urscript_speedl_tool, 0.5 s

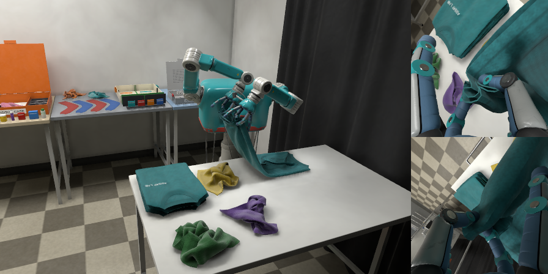R 108 496 1522, -53 82 -21, 37 0 -93, 2, tips 0 -9 120, 84 0 118, 0 7 119, -75 0 122. L 166 496 1365, -53 83 -20, -36 0 93, 1, tips 0 8 120, 76 0 122, 0 -7 119, -76 0 122. Base. Camera 1615, 1 39 92, 100 -3 0

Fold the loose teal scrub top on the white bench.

speedl(in_tool([0.104, 0.002, -0.033, 0.01, 0.24, 0.00]), a=5) # right
rq_move(255) # right
set_thumb([0.000, 0.000, 0.000]) # right
set_index([0.000, 0.000, 0.000]) # right
set_middle([0.000, 0.000, 0.000]) # right
set_ring([0.000, 0.000, 0.000]) # right
speedl(in_tool([-0.107, -0.001, -0.033, 0.00, -0.25, 0.00]), a=5) # left
rq_move(255) # left
set_thumb([0.000, 0.000, 0.000]) # left
set_index([0.000, 0.000, 0.000]) # left
set_middle([0.000, 0.000, 0.000]) # left
set_ring([0.000, 0.000, 0.000]) # left
set_base([0.000, 0.000, 0.000])
